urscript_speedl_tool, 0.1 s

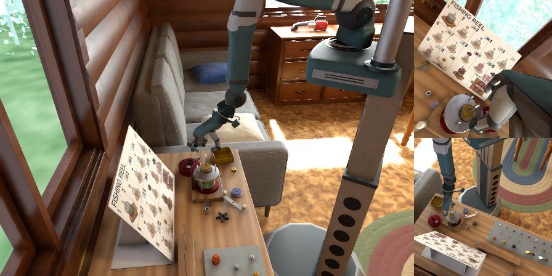R -18 659 927, 1 99 -10, -100 1 -4, 27, tips 16 17 107, 16 75 108, 7 43 74. Base. Camera 839, -1 54 84, 100 1 0

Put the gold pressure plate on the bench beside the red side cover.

speedl(in_tool([-0.019, 0.005, 0.129, 0.00, 0.00, 0.00]), a=5)
rq_move(183)
set_thumb([0.000, 0.000, 0.000])
set_index([0.000, 0.000, 0.000])
set_middle([0.000, 0.000, 0.000])
set_base([0.000, 0.000, 0.00])
